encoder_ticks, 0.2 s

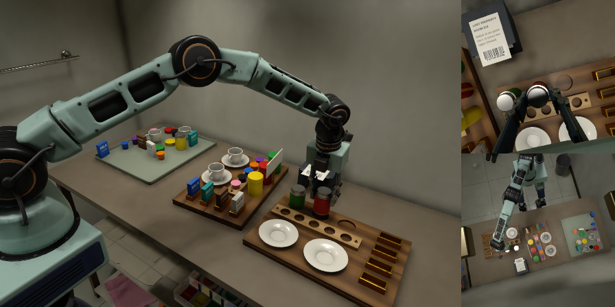R joints 25 64 -16 57 23 54 -43, 637 -348 877, 17 0 -99, -1 -100 0, 47. Torso joints 386. Base. Camera -110 -559 1424, 71 52 -49, 58 -81 -1
2328,2773,1872,2691,2313,2663,1564,47,386,0,0,2048

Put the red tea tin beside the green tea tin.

2329,2779,1874,2695,2315,2650,1562,44,386,0,0,2048
